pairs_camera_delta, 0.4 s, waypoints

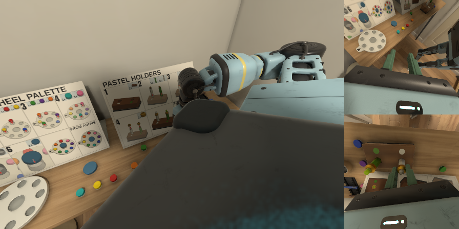R 57 47 564, 0 70 72, -74 48 -47, 22. L -448 297 127, 39 -4 92, 87 34 -36, 34. Base. Head -54 46. Camera 547, 0 -70 -72

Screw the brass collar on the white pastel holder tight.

R: position x=-1 y=+0 z=+0 rotation rx=-0.2 ry=+35.5 rz=+36.8 grip=-22 | L: position x=+0 y=+0 z=+0 | base forward=+0 left=+0 turn_left=+0.0
